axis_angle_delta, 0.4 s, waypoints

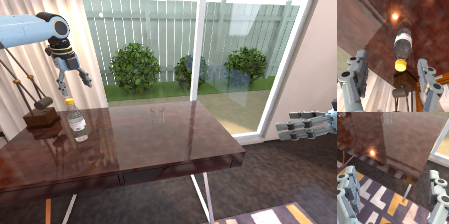R 634 -26 248, 21 84 -50, 97 -25 0, 104. L 416 687 274, 14 19 -97, -99 -1 -14, 80. Head 34 28. Camera 147 51 476, 73 49 -47, 56 -83 0

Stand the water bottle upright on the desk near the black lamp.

done
